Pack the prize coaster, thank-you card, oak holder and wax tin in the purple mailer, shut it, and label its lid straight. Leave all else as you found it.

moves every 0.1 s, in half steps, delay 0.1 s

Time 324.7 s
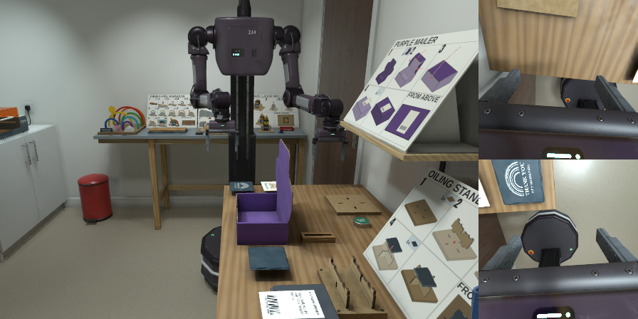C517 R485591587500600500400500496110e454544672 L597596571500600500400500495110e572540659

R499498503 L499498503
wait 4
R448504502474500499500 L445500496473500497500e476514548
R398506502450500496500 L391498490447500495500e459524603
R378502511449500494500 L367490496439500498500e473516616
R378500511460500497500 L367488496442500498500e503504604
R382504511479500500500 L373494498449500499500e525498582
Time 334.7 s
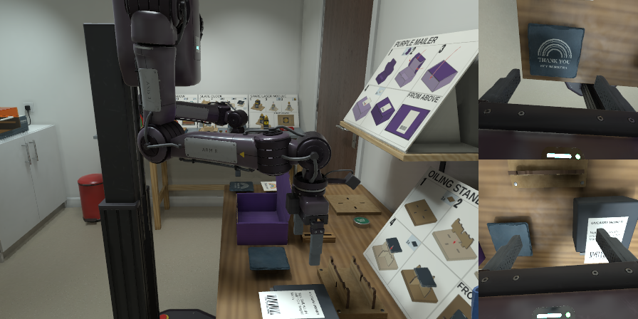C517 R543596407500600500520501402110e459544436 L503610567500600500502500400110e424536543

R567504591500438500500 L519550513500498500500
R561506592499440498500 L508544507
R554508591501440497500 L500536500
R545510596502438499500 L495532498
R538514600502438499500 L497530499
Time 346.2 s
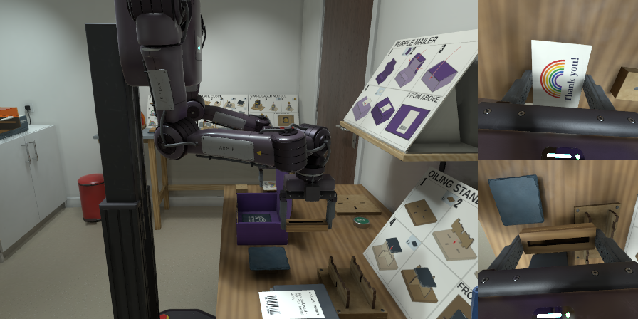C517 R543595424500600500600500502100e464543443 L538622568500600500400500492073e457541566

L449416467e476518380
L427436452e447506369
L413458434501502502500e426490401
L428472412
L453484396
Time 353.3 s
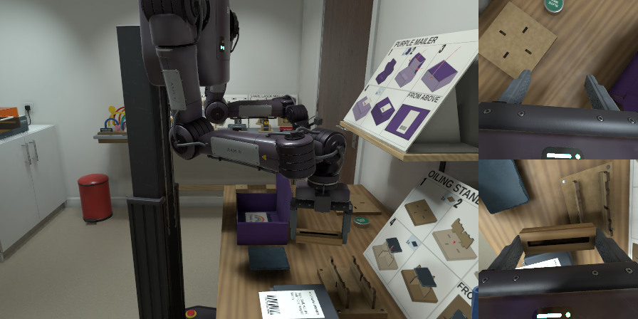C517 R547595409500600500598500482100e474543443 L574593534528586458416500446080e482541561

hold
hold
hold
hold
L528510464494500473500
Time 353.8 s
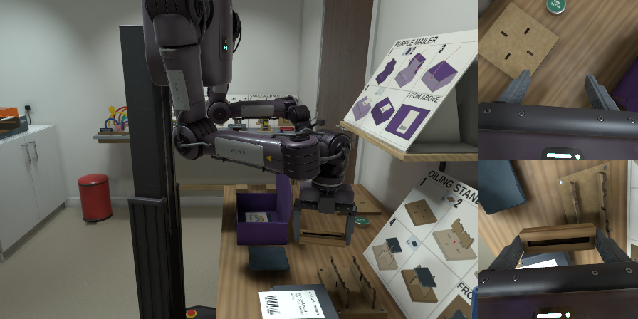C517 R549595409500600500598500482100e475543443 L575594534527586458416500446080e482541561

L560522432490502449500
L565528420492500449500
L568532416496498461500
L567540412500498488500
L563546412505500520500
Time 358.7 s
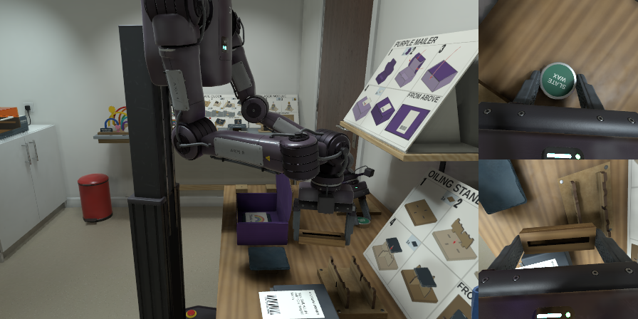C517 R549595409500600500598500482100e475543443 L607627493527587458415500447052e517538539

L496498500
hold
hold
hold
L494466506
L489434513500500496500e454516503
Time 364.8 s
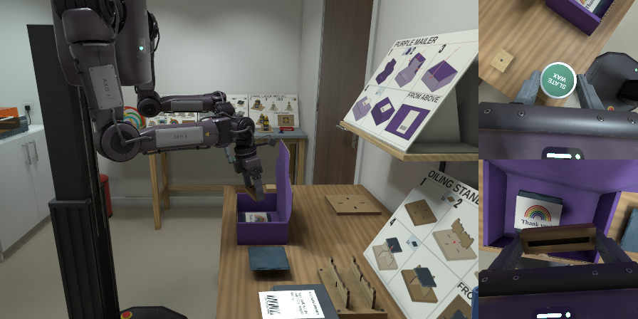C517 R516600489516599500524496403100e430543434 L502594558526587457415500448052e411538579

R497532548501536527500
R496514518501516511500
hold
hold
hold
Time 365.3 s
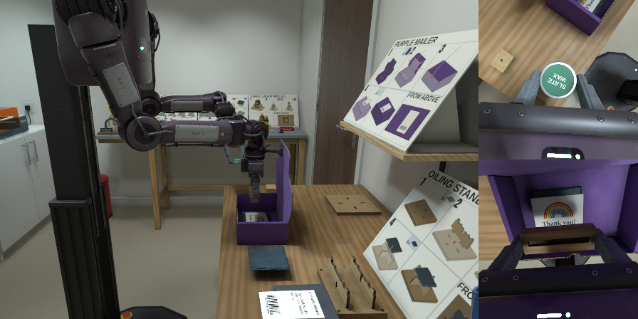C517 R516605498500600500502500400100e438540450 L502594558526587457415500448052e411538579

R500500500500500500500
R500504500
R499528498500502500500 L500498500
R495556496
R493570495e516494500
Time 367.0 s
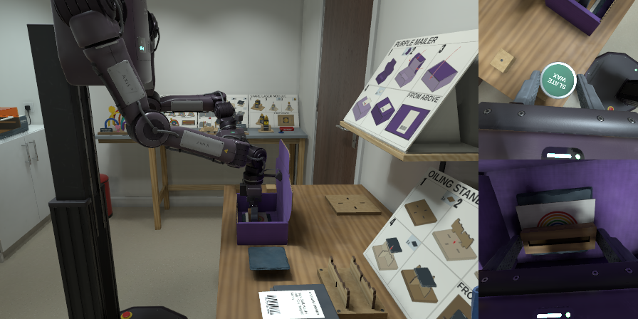C517 R515625498500600500501500400110e444538450 L502594558526587457415500448052e411538579

R499426498501498497490
R502402495506488490500
R502396483512474480471
R502410455516456468500
R500432427518440458460
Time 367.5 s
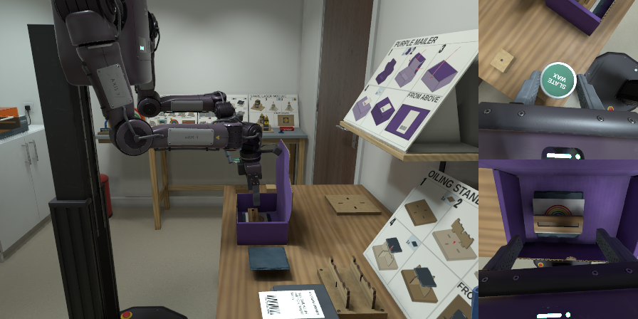C517 R516601494515598510521506403100e430543441 L502594558526587457415500448052e411538579

R499450404516432454460
R499462393514430455460e424500455
R495470388512428464465e459498472
R489472387508428470475e500496468
R488472388509430479500e540488420
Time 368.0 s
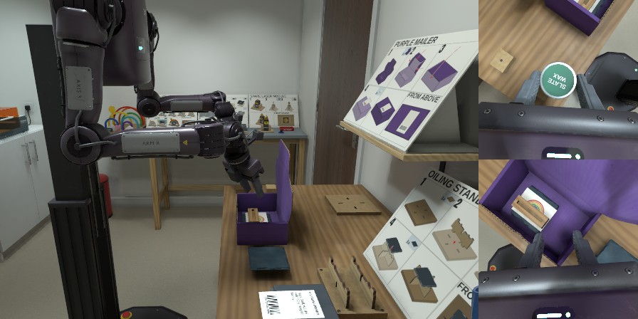C517 R514590465534586538578497437032e414543428 L502593558526587457415500448052e412538579

R483474388509432488500e563468364
R482474393512438498500e571442344
R481474401514444504500e571418348
R481474405516450505500e571398361
R480474411520456507500e573388388
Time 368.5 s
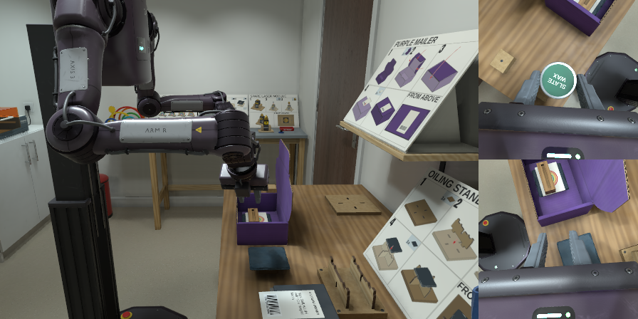C517 R510584441512580559599496484032e427531397 L502594558526587458415500448052e411538579

R485478433515472506500e556416432
R495488466506490503500e527462475
hold
hold
hold
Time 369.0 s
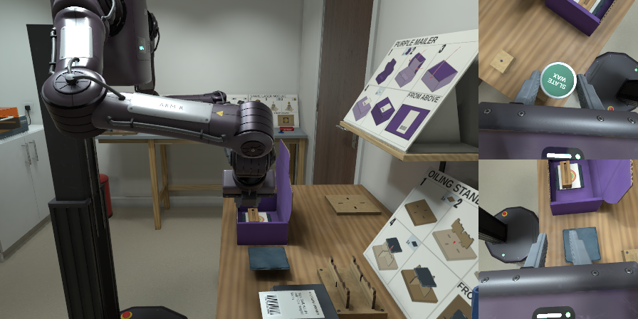C517 R508581429499574567600500501032e437514381 L502594558526587458415500448052e411538579

hold
L511502450500508500500e518492520
L523504402503518501500e538484539
L523506386503522501500e556484538
L522506387500522500500e562496509
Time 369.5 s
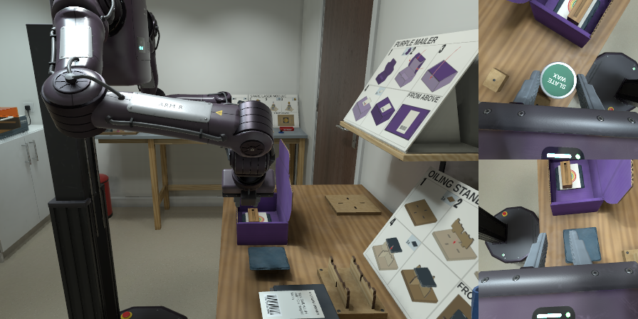C517 R507581429499574567600500501032e437514381 L505594544522587457410500456052e415536583

L522506387500520500500
L523504386500520500500
L523504386500520500500
L524504388500522500500
L524504388499522498500
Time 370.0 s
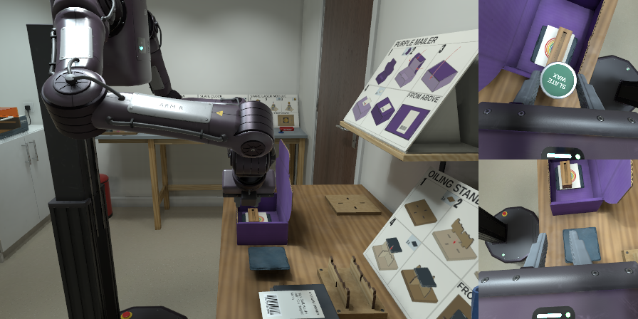C517 R508581429499574567600500501032e437515381 L512597512512588453403500474052e432538576

L522504389499520498500
L523504391499520498500
L523508393497520499500
L519524411497516499500
L512536436499514498500
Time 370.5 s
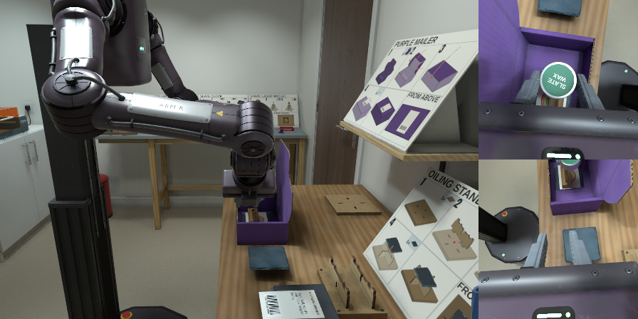C517 R508581429499574567600500501032e437515381 L518599481503587450400500494052e450535557

L505524468
L499506494
hold
hold
hold
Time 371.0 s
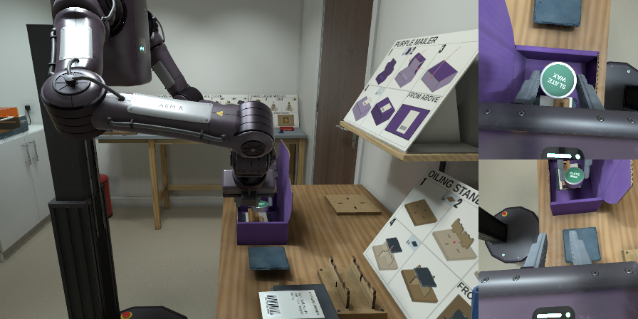C517 R508581429499574567600500501032e436515381 L519604475501587450400501499052e455533551

hold
R545502523e554490515 L498534501498500501500
R591504543e604478531 L497568502
R611502550e621470544 L499582503
R606506550e616464556 L500578504500500500500
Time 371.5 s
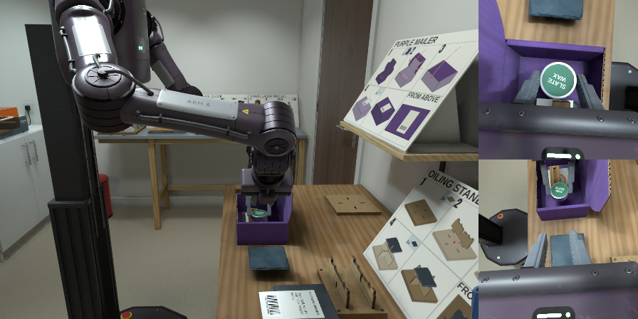C517 R524582436499574568600501501032e454511386 L519616474500586450400500499052e457532547

R588514551e602466564 L495558503
R565520546e584470568 L494534501501500497514
R532512528498500497500 L494518501
L495506503500500500500
R494498501 L495500503
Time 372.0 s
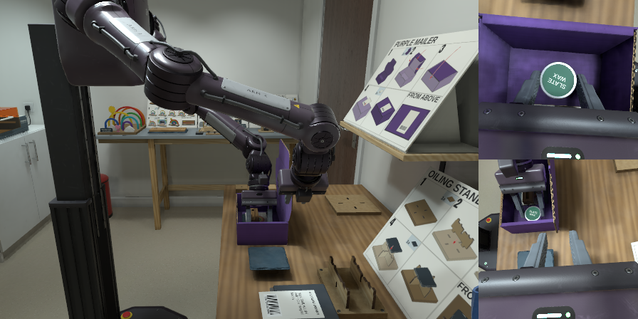C517 R540586445499574567600500501032e471505397 L519627474500586450400500499052e461529542

hold
hold
hold
hold
L497490502
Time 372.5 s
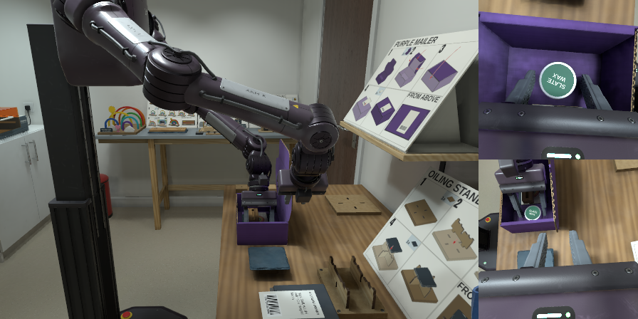C517 R540586445499574567600500501032e471505397 L519627474500587450400500499066e461529541

L497460502
L497424502500500500496
L496396509
L495384519496500500488
L494398551493500499500e480510541
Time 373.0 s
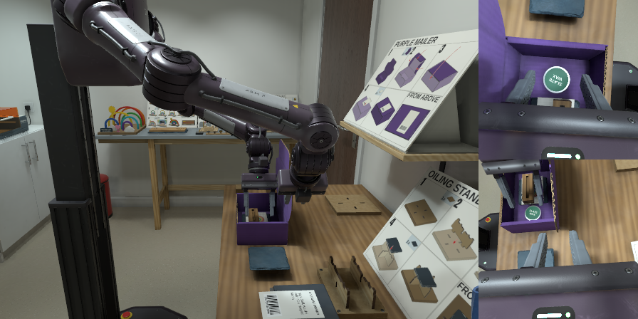C517 R540586445500574567600500501032e471505397 L519606476501586449400500499062e455533552

L492424587493500499483
L489450612492500502500
L489466623492500502492e489488582
L488474626491502500500e494472604
L488474626491502500494e498456616
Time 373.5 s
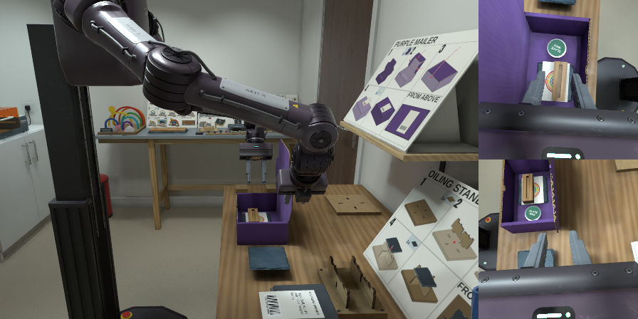C517 R540586445499574567600500501032e471505397 L518593502501583444400500498037e449534567

L488474626492500502500e499442613
L492474624492500502500e498432602
L501474621491500500500e505424587
L514474616491500500500e517424566
L548478578493500499500e554436523
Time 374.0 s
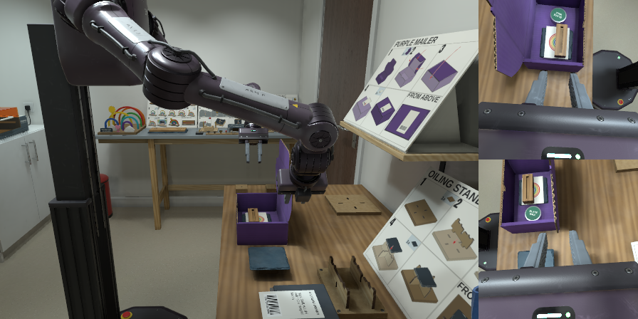C517 R540586445500574567600500501032e471505397 L518586536500578438400500499031e448518597

L584486531493500499500e591452474
L591502483493500499500e603472438
L576516455496500500500
L540512461
L509502483
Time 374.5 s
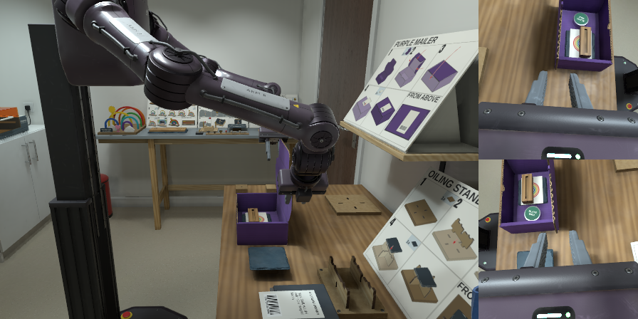C517 R540587445499574567600500501032e471505397 L539586537500574433400499499031e469506588

hold
L492498502
hold
hold
L498500497
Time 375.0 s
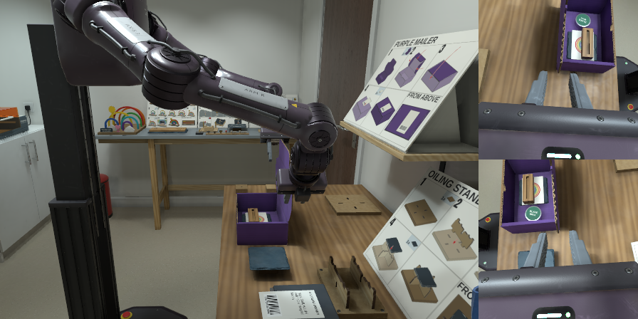C517 R539586445500574567600499501032e471505397 L538586537500574433400499499031e469507588

R496500500 L497500495
hold
hold
R497496502
hold
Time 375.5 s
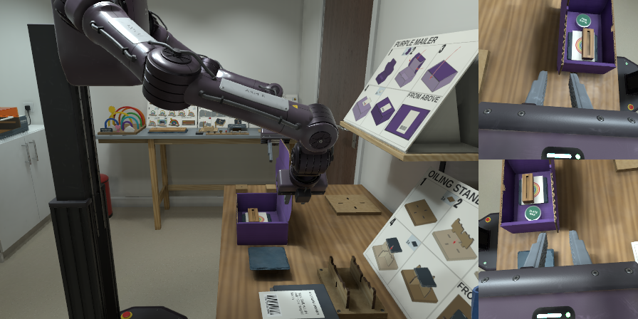C517 R540586445500574567600500501032e471505397 L539587536500574433400499499031e469507588

R495504507 L496504493
R495520519 L495518480499500498500
R493530529 L495530471
R494534533 L496532468
R495526528 L496526472
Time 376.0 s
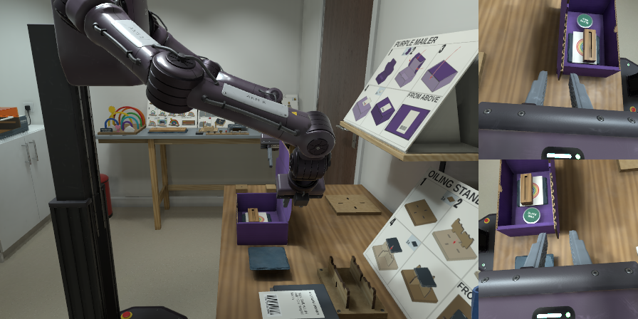C517 R539591449499574567600500501032e472507400 L539592532501574433400500499031e470509585

R496512514
L496500497
L495496498
R494496501500500500468 L495498498500500500468
L496498500
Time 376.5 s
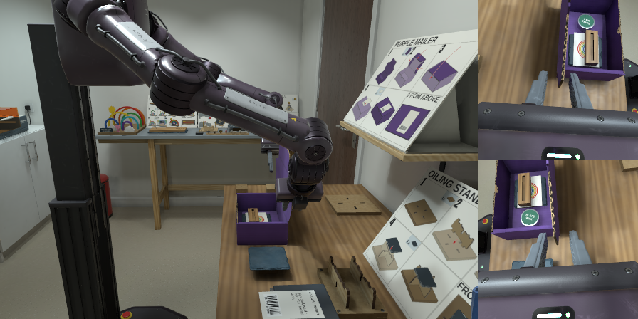C517 R539594452500574567600500501032e473508403 L538594529501574433400500499031e471510582

hold
R497498502
hold
hold
hold
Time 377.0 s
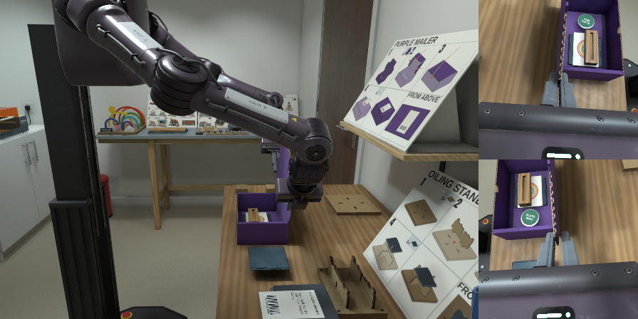C517 R539594452499574567600500501003e473508403 L539594529501574433400500499002e471510582

hold
hold
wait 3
R496496500 L494496501
R493494499 L492494502
hold
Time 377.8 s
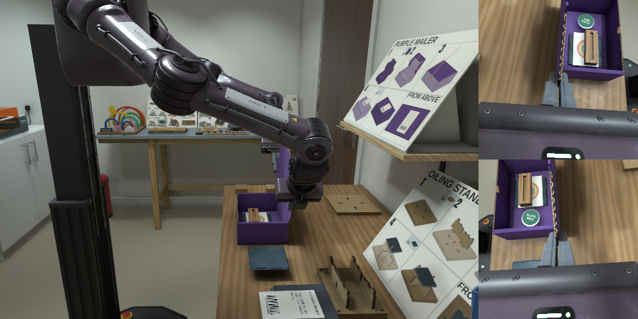C517 R539594452499574567600500501002e473508403 L538594529501574433400500499002e470510582

hold
hold
R486500503500520500500 L485500497500480500500e463530523
R479500503500540500500e417548446 L476500495500462500500e414556543
R471496502500546500500 L469496494500454500500e404554538
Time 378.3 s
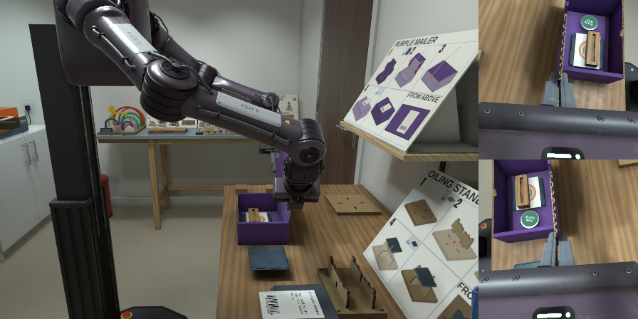C517 R538594452506575566600500491002e468510399 L538594529508575434401500488002e466513586

R470498508502554499500 L469498490497446499500
R471500514503566496500 L473500485498434497500
R469500518503574494500 L472500479497426495500
R469500522504574491500 L472500474495426491500e389544486
R471502526506570490500 L473502472494430490500
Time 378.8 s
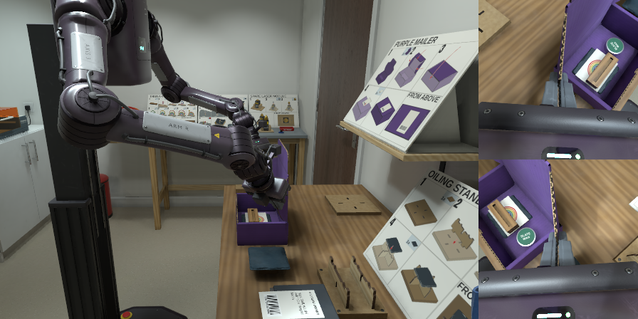C517 R530594455545574551577497436002e437521387 L529594526546573450425503434002e435525596

R476504527507566487500 L476504470493434488500
R479506528507562484500 L479506471491440484500
R480510525510554481500 L480510472491446480500
R479512523511546478500 L481512474491454475500
R479514521510540474500 L481514479490462474500
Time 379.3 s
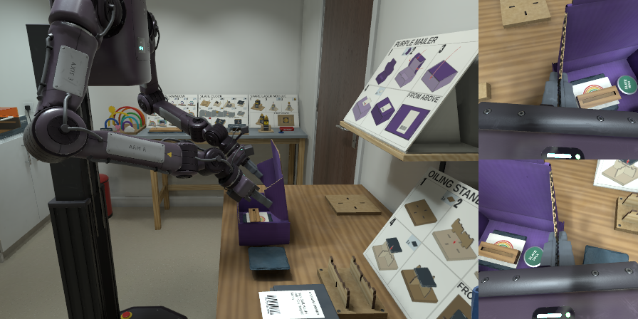C517 R524596461576562518527495404002e416531397 L523596520576562484476505403002e413536583

R482516517510532474500 L483516482490468474500
R485516513510526474500 L484518484492474473500
R485518511507518471500 L484518488492482470500
R488518507504508470500 L485520494497492470500
R488518502499500470500 L487520498501502469500
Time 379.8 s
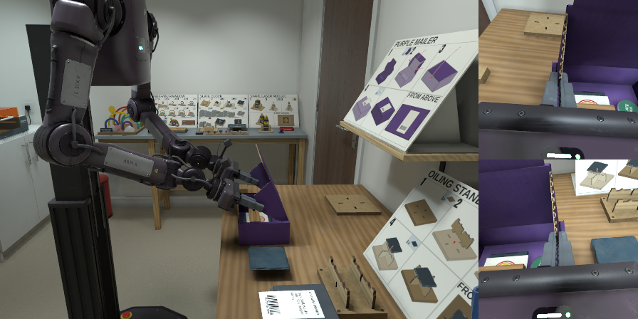C517 R520602464593536501501500400002e409540417 L519601517593537502502500400002e408542563

R489518497495494471500 L488520500504508470500
R492514498494492478500 L489516501505510476514
hold
R498500501499500498500
hold
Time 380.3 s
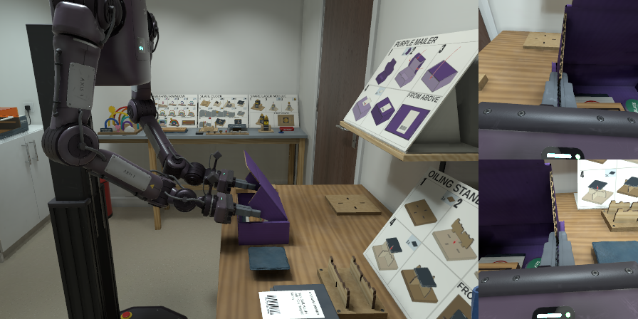C517 R518605464598521505505497400002e410541420 L518604517598521498497503400002e409543561

hold
R497498499
L478494501501502502503
L433486503505504504500
L422476521513510515516e454474581
